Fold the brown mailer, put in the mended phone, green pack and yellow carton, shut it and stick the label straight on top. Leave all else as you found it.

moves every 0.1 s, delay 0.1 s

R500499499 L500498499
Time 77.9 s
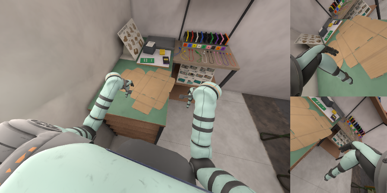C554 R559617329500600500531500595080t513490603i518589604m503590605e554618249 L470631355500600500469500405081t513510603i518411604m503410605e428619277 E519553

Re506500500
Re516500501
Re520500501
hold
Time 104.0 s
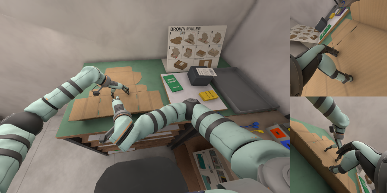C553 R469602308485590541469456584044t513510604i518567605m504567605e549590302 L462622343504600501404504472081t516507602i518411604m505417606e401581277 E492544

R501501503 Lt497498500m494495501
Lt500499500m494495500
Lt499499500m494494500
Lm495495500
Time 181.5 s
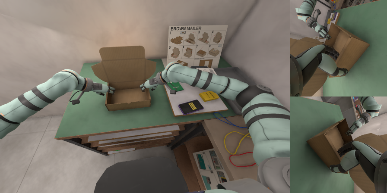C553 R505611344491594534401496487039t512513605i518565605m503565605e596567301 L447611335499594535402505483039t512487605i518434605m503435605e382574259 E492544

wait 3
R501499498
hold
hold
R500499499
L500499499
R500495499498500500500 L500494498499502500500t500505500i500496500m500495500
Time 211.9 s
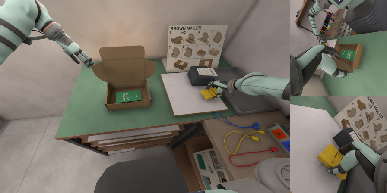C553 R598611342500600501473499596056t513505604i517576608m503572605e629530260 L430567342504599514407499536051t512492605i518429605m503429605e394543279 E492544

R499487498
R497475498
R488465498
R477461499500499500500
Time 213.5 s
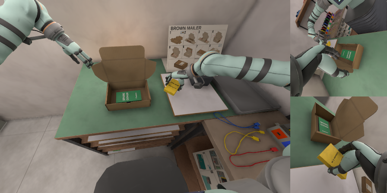C553 R534596339499600501415498553056t513506604i517577608m503572605e617539285 L430567342504599514407499536051t512492605i518429605m503429605e394542279 E492544

R447500497500482500500
R447500497500483501500t498509500
R447499497500483501500
R447499497501482501500
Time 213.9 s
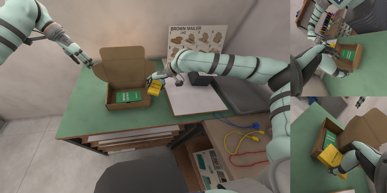C553 R511597338499600500404499528056t512506604i517577608m503572605e602544300 L430567342504599514407499536051t512492605i518429605m503429605e394543279 E492544

R448500497501482500500t500510500i500501499m501492499
R449500497500483500500
R452503497500482501500
R458509498501483501500
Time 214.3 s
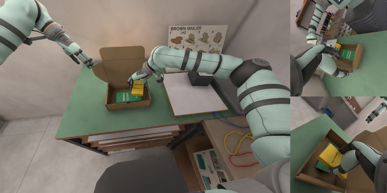C553 R488598336499600499400499501056t512505604i517576608m504572605e582549310 L431567342504599514407499536051t512492605i518429605m503429605e394543279 E492544

R470523498501489501500
R482535498e478522501
R493534499
R500526499
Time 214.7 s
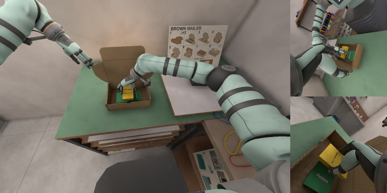C553 R476610336498600499401498486056t512505604i517576608m504572605e567557313 L431567342505599514407499536051t512492605i518429605m503429605e394543279 E492544

R502516499
R501509499t501508500m500494499
R501503499t500503500i500501500m500498500
Rt500499500m500501500
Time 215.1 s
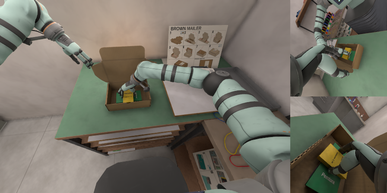C553 R476617336498600500401498487056t512505605i517576608m504572605e565563312 L431567342504599514407499536051t512492605i518429605m503429605e394543279 E492544

Rt499499500i500502500m500501500
Rm500501500
Ri500500499
Ri500499500
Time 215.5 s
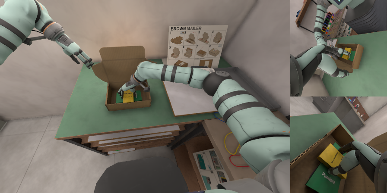C553 R476617336498600500401498487059t512504604i517577608m504574605e566563312 L431567342505599514407499536051t512492605i518429605m503429605e394543279 E492544

Ri500499500
hold
hold
R502498499
Rt501501500
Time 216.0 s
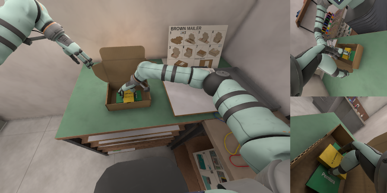C553 R476617336498600500401498487058t511503604i517574608m504574605e566563312 L431567342505599514407499536051t512492605i518429605m503429605e394543279 E492544

hold
Rt501502500
Ri500503499
Rt500495500i500508498m500507500
Rt501492500i501514497m500510500
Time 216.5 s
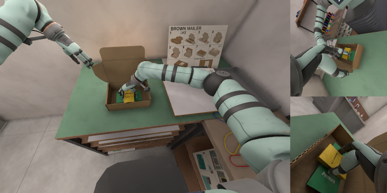C553 R476617336498600500401498487059t512502604i517574608m504574605e566563312 L431567342505599514407499536051t512492605i518429605m503429605e394543279 E492544

Rt501492500i501516496
Rt501497500i501510497
R501492499i500503499
R502481499t500501500i500499500
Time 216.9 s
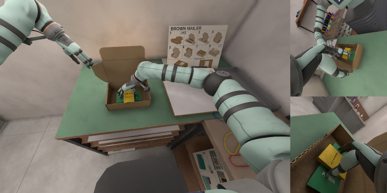C553 R476617336498600500401498487079t513494604i518588605m504583605e566563312 L431567342505599514407499536051t512492605i518429605m503429605e394543279 E492544

R505468500i500497501
R508456501i500497501
R514453505501497500500t500506500i500493500m500495500
R520457508502491500500t500511500i500489500m500489500
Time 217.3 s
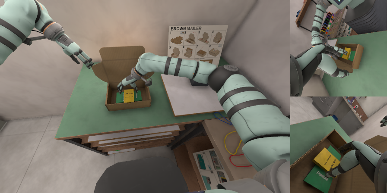C553 R478604336498600500401498487077t513495604i518586605m504584605e569556313 L431567342505599514407499536051t512492605i518429605m503429605e394543279 E492544

R525461512503487500500t500510500i500489500m500489500
R530462515504484501500t500504500i500496500m500495500
R533462517504483501500t500501500 L504499501
R535462518504484500500t500506500i500497500m500498500 L508499505
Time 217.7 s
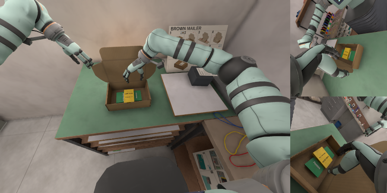C553 R488586342497600505405498470055t513505605i518574606m504573605e574548313 L431567342505599514407499536051t512492605i518429605m503429605e394543279 E492544

R533465522505484500500t500502500i500499500m500499500 L514500510
R530470529505483500500t500502500m500499500 L519502515
R522478531505484500500t500499500i500499500 L520502516501500501500
R513489529504488500500e464496506 L516501513e524503514
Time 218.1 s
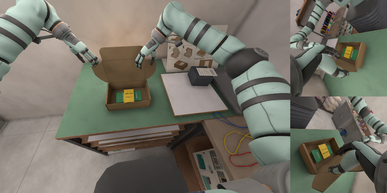C553 R502572353493599510415500447052t513508605i518573606m504572605e573542313 L436568347505599514407499536051t512492605i518429605m503429605e400543283 E492544

R506496519502492500500e468501504 L510500507e517505510
R502499507 L504499501500499500500
hold
hold
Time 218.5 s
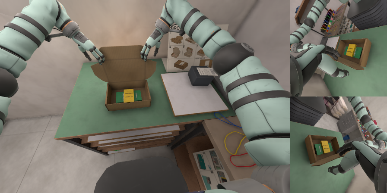C553 R505569362491599512423501436052t513508605i518572606m504572605e563540313 L441569351504599514406498535051t512492605i518429605m503429605e407543286 E492544

hold
hold
hold
R499500498
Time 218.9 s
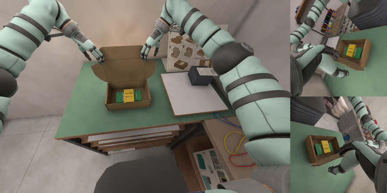C553 R505568362491599513423501436052t513508605i518572606m504572605e562540314 L440569351504599514406498535051t512492605i518429605m503429605e406543287 E492544

hold
hold
R501499498
hold
R501501498 L501501498
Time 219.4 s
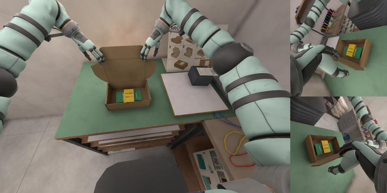C553 R505569362491599513423502436052t513508605i518572606m504572605e563540314 L440569351504599514406498535051t512492605i518429605m503429605e406543287 E492544

R500510497 L501510498
R500519497500501500500t500502500i500498500m500497500e499519500 L501519498t500497500i500503500m500503500
R500520498500503500500t500505500i500496500m500495500 L501520498500498499500t500495500i500505500m500505500
R501516498500506501500i500496500m500495500 L500515498501494499500t500495500i500505500m500505500
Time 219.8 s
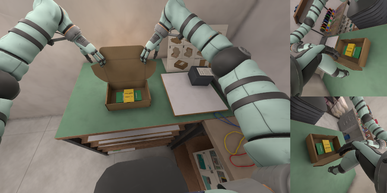C553 R505574362492599513423501437051t513508605i518571606m504571605e563544314 L441574351504599514406498535050t512492605i518429605m503429605e406546286 E492544

R503508497500509502500t500504500i500496500m500495500 L499508497501491499500t500495500i500505500m500505500
R503501496500510502500t500504500i500495500m500495500 L499501496500489498500t500496500i500505500m500505500
R503498495500513502500t499504500i500495500m500495500 L499498494500487497500t500496500i500505500m500505500
R502498494500515503500t500504500i500494500m500494500 L500498494501486497500t501496500i500505500m500505500
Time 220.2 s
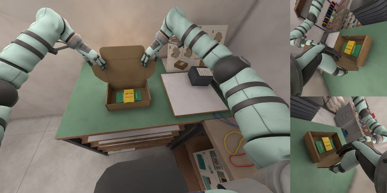C553 R505579362491599513416500446040t513513605i518566606m504566606e569549313 L440578351504599515403500523038t512486605i518436605m503435605e401551283 E492544

R501498493500516503500t500504500i500494500 L501498493501485497500t501495500i500505500m500501500
R501498493499516503500t501505500i500494500m499493499 L502498493500484497500t501495500i500505500
R500498493499516503500i500494500m499493499 L503498493500484497500t501494500i500505500
R499498492500516503500t502506500i500494500m499493499 L504498493500484497500t502494500i500505500m500501499
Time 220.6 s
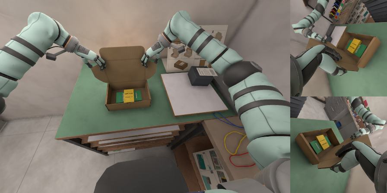C553 R506578359491598515406496467033t511515605i518559606m504564606e579552311 L441578348504598517400504501032t511484605i518442605m504436606e393554277 E492544

R498498492500516504500i500494500m500493499 L505498493501484497500t502493500i500505500
R497498492500515504500t502507500i500494500m500493499 L506498493501484497500t502492499i500505500
R496498492499514503500t502508499i500494499m500499499 L507497494500485497500i500505500
R495498492499514502500t502504499i500493499 L508498494500487497500t502492499i500505500
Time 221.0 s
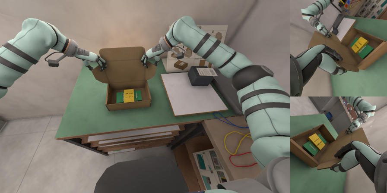C553 R505578357490598517401492491027t511515605i518551606m504558606e587553308 L442578346503598519403508477027t510482605i518448605m504436605e387555272 E492544

R494499493500512502500i500494500 L508498494501489498500i500505500
R494498493500509502500 L508498495501491498500i500506500
R494498493500507502500 L509499495500493498500t502497499i500506500
R493499493500505501500t503516498i499495497m500496499 L509499496500495499500t503486497i499506497m500503499
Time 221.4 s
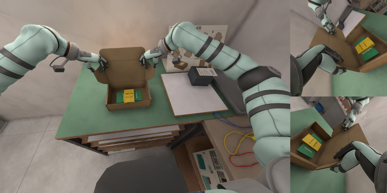C553 R503578354491598518401489509025t511514605i518545606m504559605e590553307 L445578344503598520409511460023t511481605i518454606m504437605e384555268 E492544

R492499494t503526494i499489494m500493498 L509498497t504476493i499511494m500507499
R492498496t504531490i499486492m500491497 L508498498t504469488i499513491m500509497
R494498498500500500500i499491495 L507499499500500500500t503476490i499509494m500507498
R497498498t503521491i499488494m500494498 L505499499i499513494m500506499
